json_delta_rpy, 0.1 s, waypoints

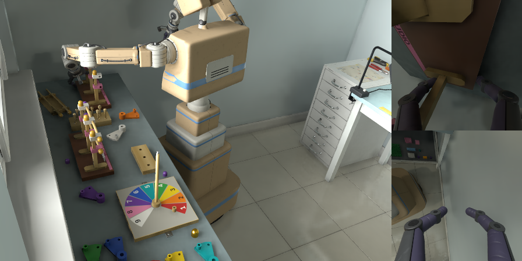R 420 -99 181, 37 -1 -93, 85 -40 34, 35, tips 0 -27 146, 0 25 146. L 539 404 36, 39 -43 -82, 31 90 -32, 75, tips 0 46 146, 0 -46 146. Base. Camera -1153 1243 1051, 55 -59 -58, -68 -72 9

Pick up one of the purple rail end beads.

{"right": {"position": {"x": -0.1, "y": -0.3, "z": 0.3}, "rotation": {"roll": 0.3, "pitch": 0.3, "yaw": 0.0}, "grip": 0.27, "thumb": {"thumb_x": 0.0, "thumb_y": -0.1, "thumb_z": 0.0}, "index": {"index_x": 0.0, "index_y": 0.4, "index_z": 0.1}}, "left": {"position": {"x": 0.0, "y": -2.7, "z": 0.2}, "rotation": {"roll": 0.0, "pitch": 0.1, "yaw": -1.6}, "grip": 0.47, "thumb": {"thumb_x": 0.0, "thumb_y": -1.4, "thumb_z": 0.8}, "index": {"index_x": 0.0, "index_y": 6.4, "index_z": -0.1}}, "base": {"forward": -0.7, "left": -0.5, "turn_left": 0.0}}
